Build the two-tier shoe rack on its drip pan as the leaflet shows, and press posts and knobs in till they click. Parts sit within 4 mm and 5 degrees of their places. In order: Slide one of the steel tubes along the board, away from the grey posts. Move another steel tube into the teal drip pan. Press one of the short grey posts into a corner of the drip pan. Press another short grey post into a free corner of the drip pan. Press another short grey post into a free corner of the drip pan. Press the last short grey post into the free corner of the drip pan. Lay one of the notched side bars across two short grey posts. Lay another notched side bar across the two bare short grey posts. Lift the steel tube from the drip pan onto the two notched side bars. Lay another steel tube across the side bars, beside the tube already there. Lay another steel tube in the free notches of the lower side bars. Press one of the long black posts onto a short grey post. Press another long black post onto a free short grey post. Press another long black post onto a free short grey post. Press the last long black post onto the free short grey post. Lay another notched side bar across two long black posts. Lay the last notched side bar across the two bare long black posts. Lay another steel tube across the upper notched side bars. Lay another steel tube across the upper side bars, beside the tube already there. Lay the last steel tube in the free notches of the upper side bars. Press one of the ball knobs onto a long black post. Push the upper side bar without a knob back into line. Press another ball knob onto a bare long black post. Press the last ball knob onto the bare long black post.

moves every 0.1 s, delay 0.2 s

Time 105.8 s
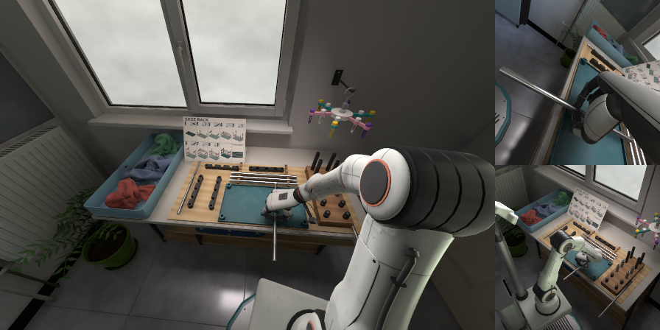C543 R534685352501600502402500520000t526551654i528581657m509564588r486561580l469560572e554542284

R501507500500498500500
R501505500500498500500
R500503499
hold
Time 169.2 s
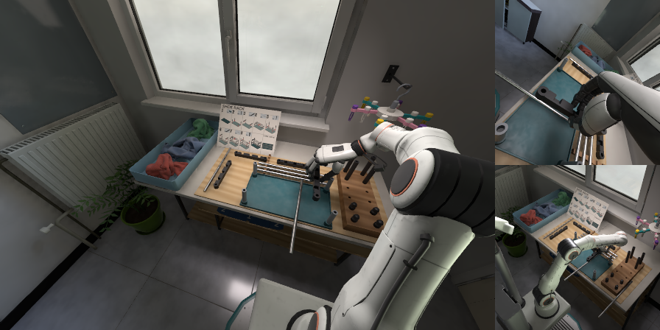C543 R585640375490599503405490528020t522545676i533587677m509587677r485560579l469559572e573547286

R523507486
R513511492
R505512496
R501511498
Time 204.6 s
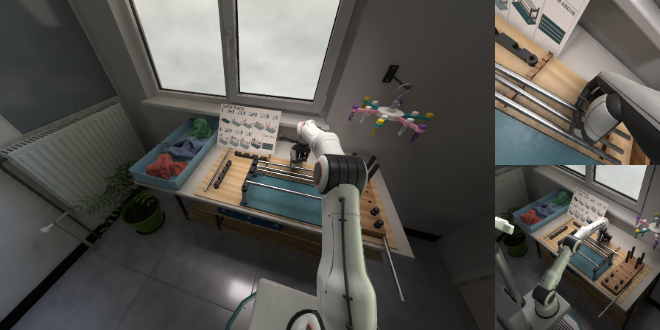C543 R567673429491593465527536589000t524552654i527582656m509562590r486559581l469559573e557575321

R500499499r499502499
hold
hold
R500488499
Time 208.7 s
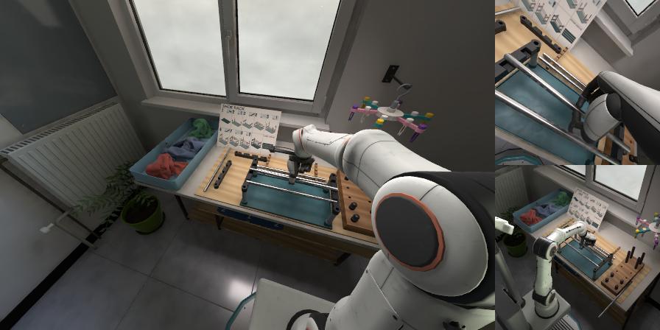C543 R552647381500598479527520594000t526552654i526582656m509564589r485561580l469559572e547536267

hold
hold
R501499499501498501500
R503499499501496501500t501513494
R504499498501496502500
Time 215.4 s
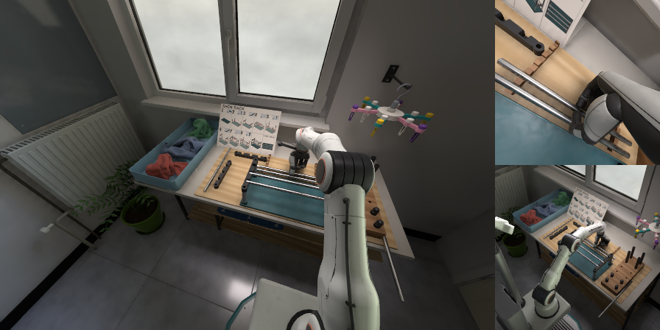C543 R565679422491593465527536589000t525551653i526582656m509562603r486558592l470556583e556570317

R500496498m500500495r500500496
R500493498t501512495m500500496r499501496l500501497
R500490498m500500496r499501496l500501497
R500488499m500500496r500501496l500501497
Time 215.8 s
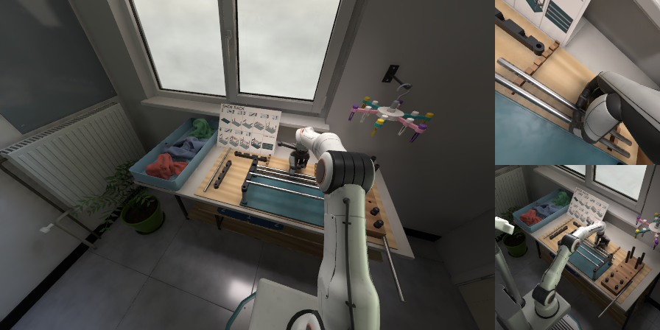C543 R565679421490593465527536589000t525552654i527582656m509561597r486557586l470557578e556569317

R500487500m500500496r500501496l500501497
R500488500m500501497l500501497
R501492499t502512494m500502498r499502498
R501496499
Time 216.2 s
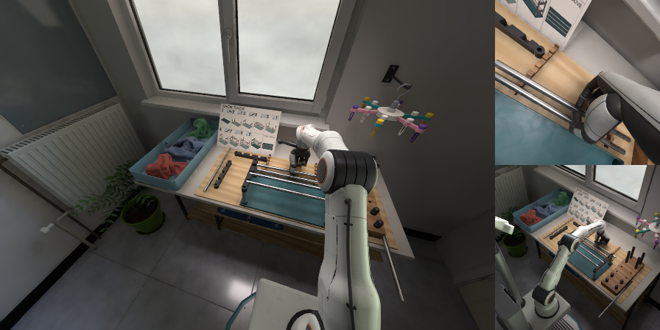C543 R565674421491593465527536589000t524552654i527582656m509561592r486559581l469559574e555567316

Rm500502498r500502499
hold
hold
R500489499
R500478499
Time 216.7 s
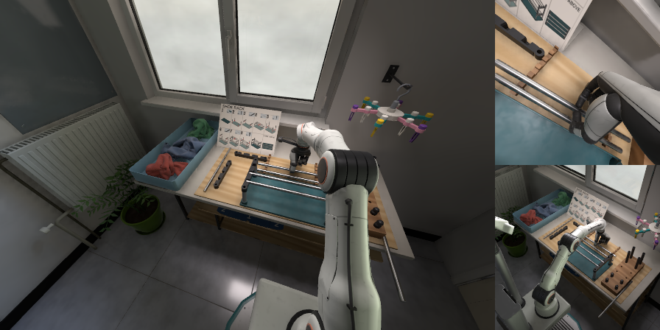C543 R565673421491593465527536589000t525552654i527582656m509564589r486561580l469559572e555567316

R500466498
R500461497
R498457492501500499500
R496457485502500499500
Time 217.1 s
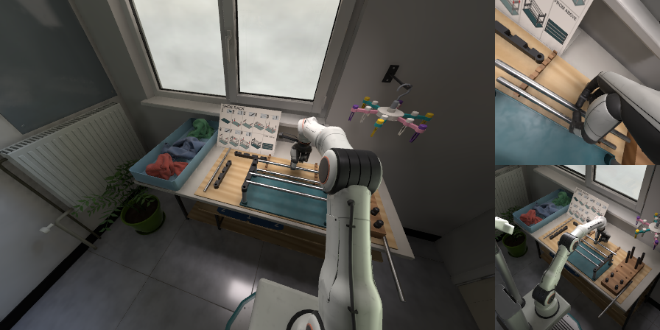C543 R565663421491593465528536589000t525552654i527582656m509564589r486561580l469559572e555563312

R493462475504501499500
R492470467505501499500
R490481461505501499500
R489488460505501499500
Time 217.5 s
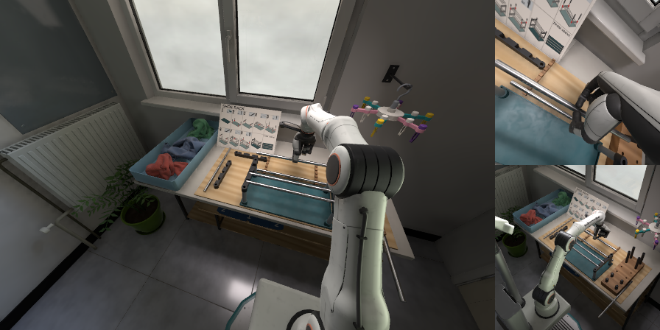C543 R563646414492595471529530591000t525552654i527582656m509564589r486561580l469559572e552550298

R490494464504501499500
R493497471503501499500
R496504481502500499500
R498509489501500500500
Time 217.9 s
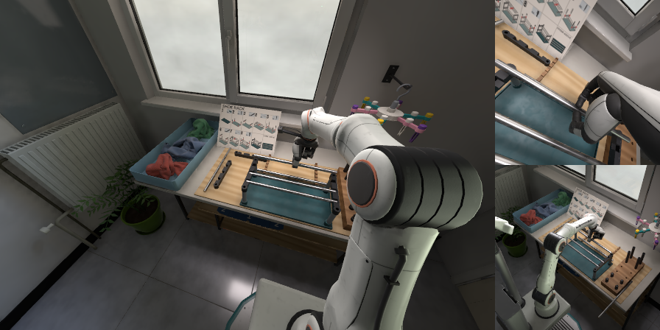C543 R558642399493597479531522592000t525552654i527582656m509564589r486561580l469559572e550540280

R499511495
R500509499
R500506499
hold
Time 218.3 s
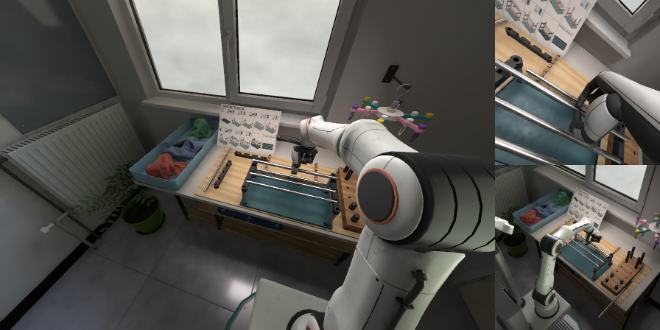C543 R557646395493598481531521593000t525552654i527582656m509564589r486561580l469559572e550540279

hold
R501498499
hold
hold
hold
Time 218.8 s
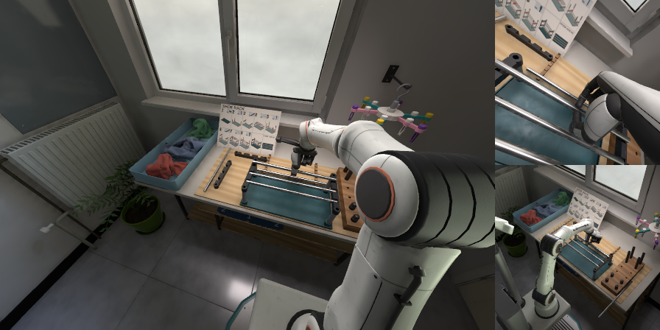C543 R557647395493598480531521593000t525552654i527582656m509564589r486561580l469559572e550540279

R500502499500501498500
R499506499499501497500
R499509499
R500509499500500499500
R501508499
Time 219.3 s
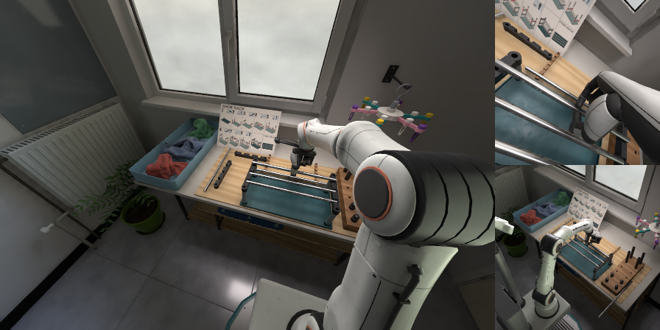C543 R557649395496598479532521592000t525552654i527582656m509564589r486561580l469559572e549540280

R500506499t503513494i502487494
R500503498
hold
hold
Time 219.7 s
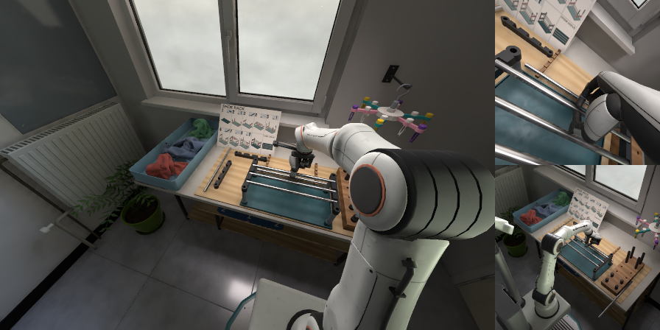C543 R557653395496598479533521592000t525552654i527582657m509564589r486561580l469559572e549541281

R501499499
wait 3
Rt501507497i500493497
R500500499t501500500i500499500
Rt500499500i500501500
Rt500499500i500502500
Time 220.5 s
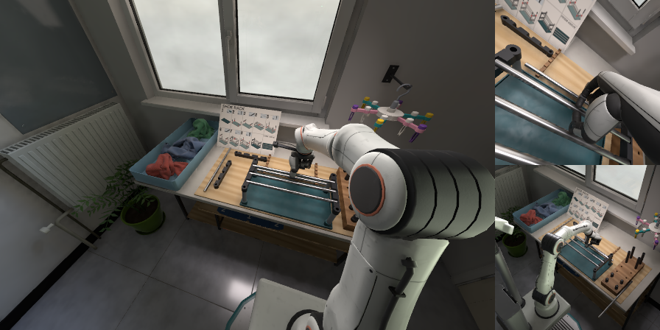C543 R557653395496598480533520592001t525551654i527582657m509564589r486561580l469559572e549541281

Rt500499500i500502500
Rt500498500i500502500
R501498499t500497500i500503500
R501495499
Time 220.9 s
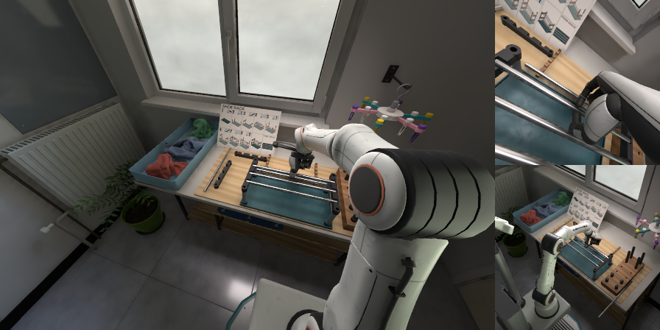C543 R557653395496598480533521592004t525549654i527585657m509564589r486561580l469559572e549541282

R501486499m500499504r500499502l500499502
R500478500i499500499m500499508r500498506l500499504
R500474501m500499508r500498504l500498504
R500477500i499500500m500500509r500498508l501498507
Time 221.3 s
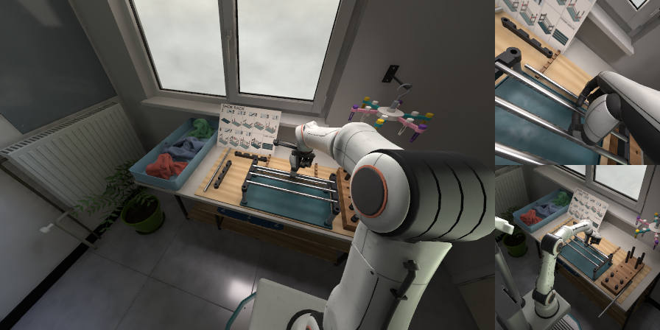C543 R557648395496598480533520592007t525546654i526587657m509563593r486560583l469558575e549540280

R501487499m500499508r500499507l501498506
Rm500500503r500499506l500500504
Rm500500503l501500502
R500499499r500500503l501500502
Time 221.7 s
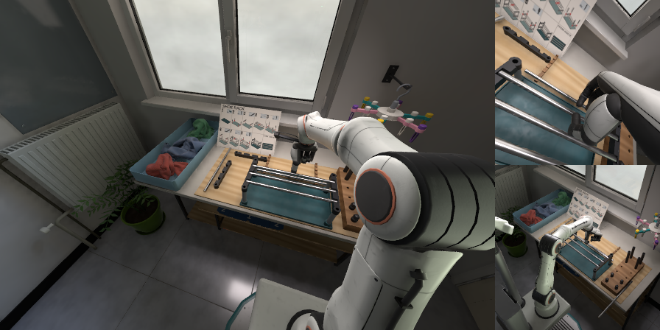C543 R557642395496598480533520592007t525546654i525587657m509562603r486558591l469556582e549539278

hold
Rt500496506i499507508m499500507
Rt499479518i497526519m498506532
Rt500458522i500544520m497538562
Rt501450513i508547509m499571560
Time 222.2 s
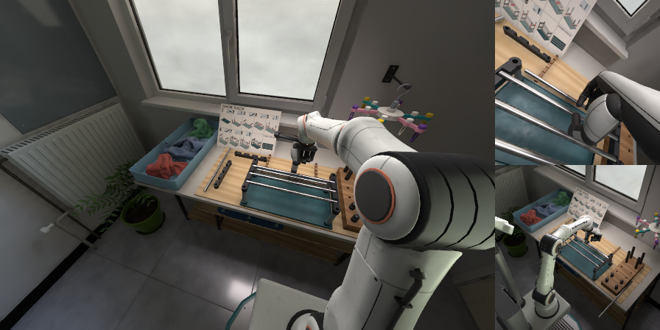C543 R557642395496598480533521592013t525543659i525593663m508562610r486557594l470556584e549539278

Rt498462502i507530500m502569534l500500501
Rt497481498i507511499m503547508
Rt497493498i504504499m502521500
hold
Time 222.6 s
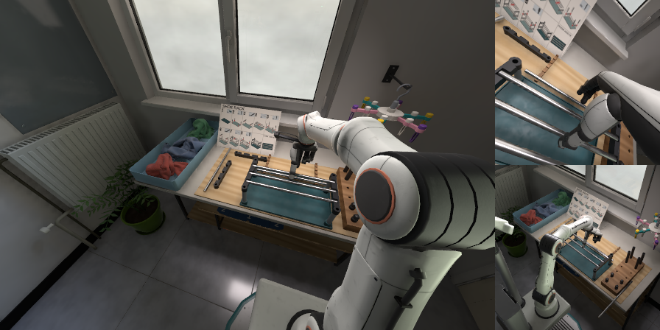C543 R557642395496598480533521592131t523488676i531647678m508635678r486557594l470556584e549539278

R501499499t499504501i501498500m500496500
R505498499501503500500t500510501i500493500m500488500
R509496499502506500500t500514501i500492499m500487500
R514494499503510500500t500513500i500494498m500488500
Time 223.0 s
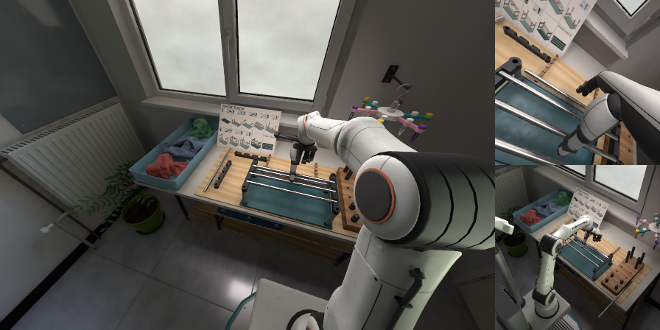C543 R558642395496598480533520592134t521487676i534642679m509644678r486557594l469556585e549539278

R517494499504513499500t500511500i500492499m500488500
R518494499504514499500t500512500i500488500m500488500
R518493499504514499500t500513500i500487500m500488500
R518493499504514499500t500511500i500487500m500488500
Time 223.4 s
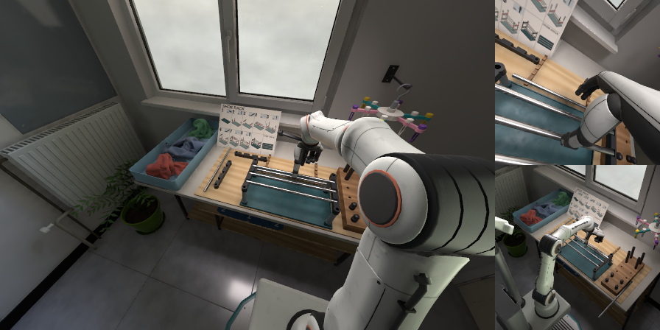C543 R564640396494599486548516586103t521505677i533631678m509627678r486557594l469556585e549539276

R518493499504514499500t500510500i500487500m500488500
R519494499504514499500t500510500i500488500m500488500
R519494499504514499500t500509500i500488500m500488500
R518494499504513499500t500509500i500488500m500488500
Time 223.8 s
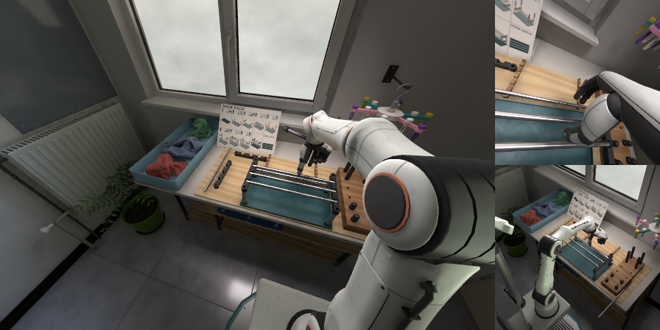C543 R571638397492599494566510575071t521519677i533613678m509611678r486557594l469556585e550538275

R518493499504514499500t500509500i500489500m500488500
R518494499504514499500t500510500i500489500m500490500
R518494499504514499500t500510500i500496500m500495500
R518494499504514499500t500509500i500495500m500498500
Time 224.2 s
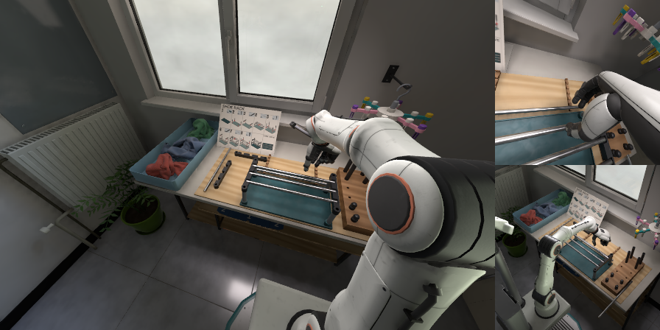C543 R580635397492600502580505560044t521531677i533598678m509595678r486557594l469556585e550538274

R518493500504514499500t500504499m500497499r500500499l501500499
R518494499504514499500t500501500i500499500m500499500l501500500
R518494499504514499500t500503500i500499500m500499500
R517494499504514499500t501511498i499495499m500496499r500500497l500500498
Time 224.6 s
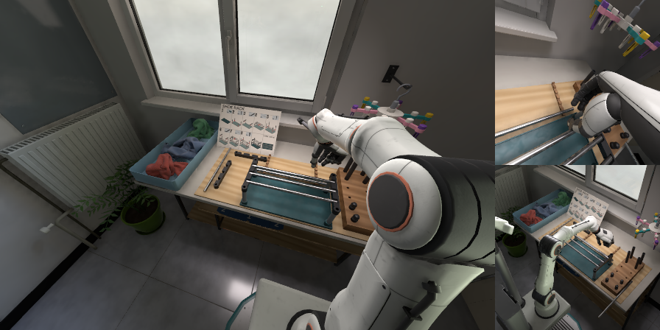C543 R588632398494599510591501541029t521540676i533591678m509590677r486557594l470556584e551538275

R517494500504513499500t500501500i500499500m500500501r499500500l500499500
R517494500504514499500l500500501
R517494499504514499500r500500502
R517494499504514499500
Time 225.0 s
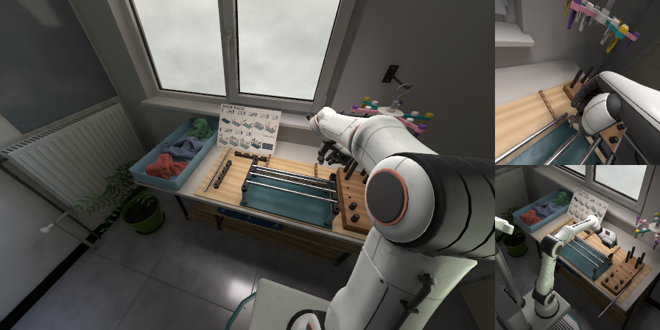C543 R596630399498598518598498521023t522545676i533589678m509589678r486557593l470555584e552539278

R518493499504514499500m500501499
R518494500503514499500
R518494500504514499500
R517494500504514499500
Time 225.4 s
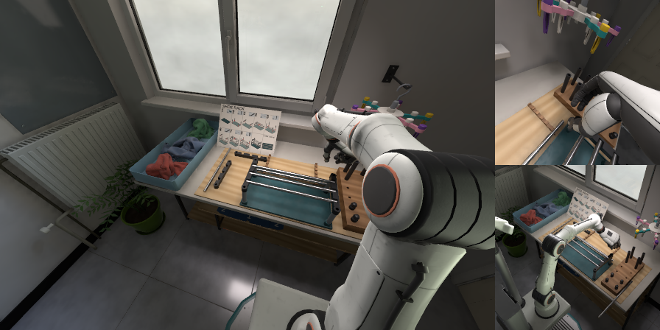C543 R603627399503597524600497499027t521542677i533591678m509591678r486557594l470556585e553541281

R517494499504514499500
R517494500504514499500
R517495500504514500500
R518494500504514500500
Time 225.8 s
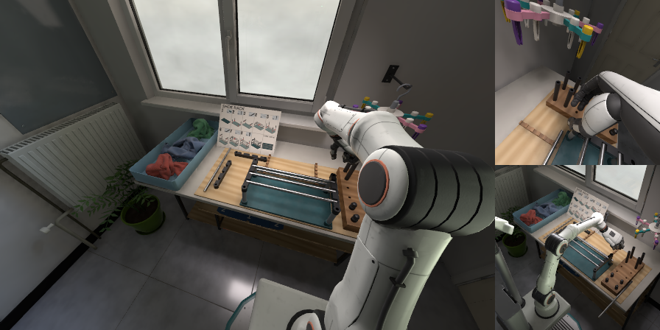C543 R612625400510595529597497478027t521542677i533591678m509591678r486557594l470556585e554543286

R521494500504513499500
R525495503503511499500
R529496504502509499500
R531498505501506500500
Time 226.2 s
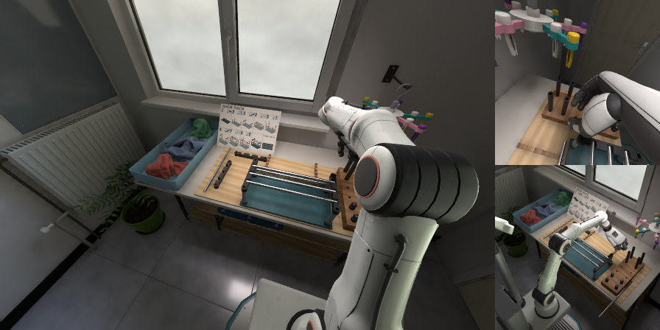C543 R620622401516593532591498458027t521542677i533591678m509591678r486557594l470556585e557546291

R528499505501502500500
R522499504
R515500502501500499500
R508507500
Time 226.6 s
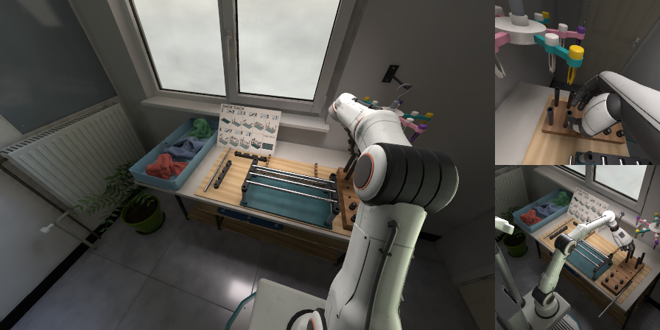C543 R633622403519593532588499452028t521542677i533591678m509591678r486557594l470556585e562551296

R503514500
R500517499
R499516499
R499510499
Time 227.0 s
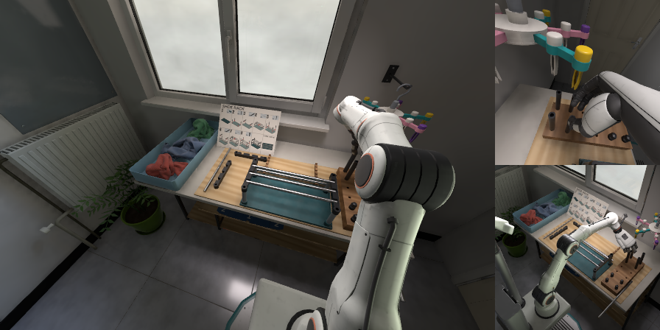C543 R636626404519593532587499452028t521542677i533591678m509591678r486557594l470556585e563552298

R500503499
hold
hold
hold
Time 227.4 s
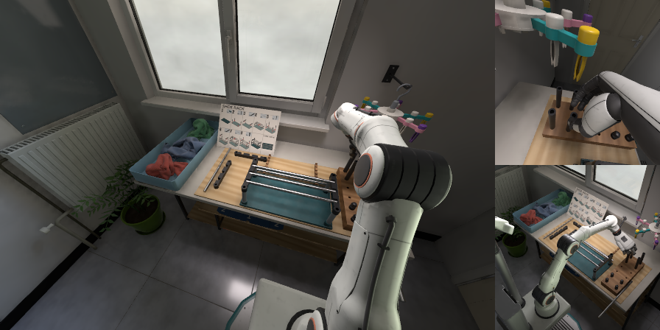C543 R636630404519593533588499452028t521542677i533591678m509591678r486557594l470556585e563552298

R499508499
R499518499
R499524499
R499522499
R499519499
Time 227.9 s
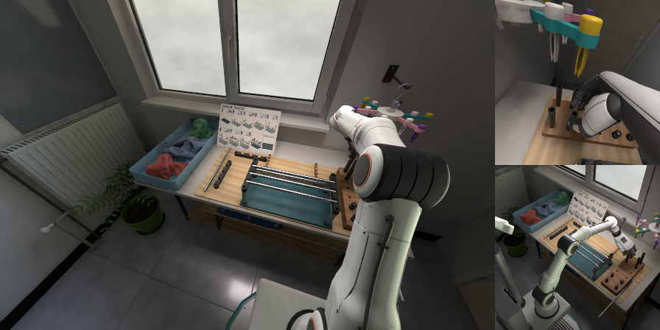C543 R636636404519593532587499452028t521542677i533591678m509591678r486557594l470556585e563553300

R500515499
R500508499
hold
hold
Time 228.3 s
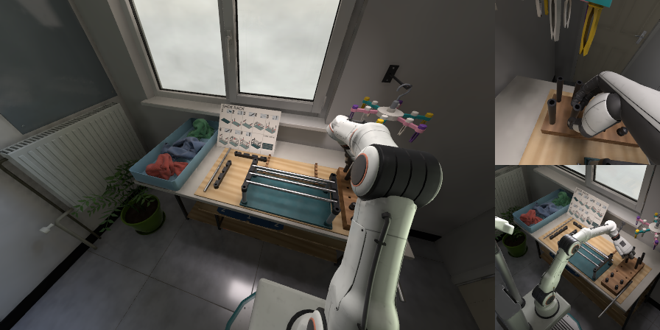C543 R636644404519593532588499452028t521542677i533591678m509591678r486557594l470556585e564555301

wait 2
R501498498t500503500i500498500m500498500
Rt500505500i500495500m500496500
R501498498t500505500m500496500
Rt500504500i500495500m500496500
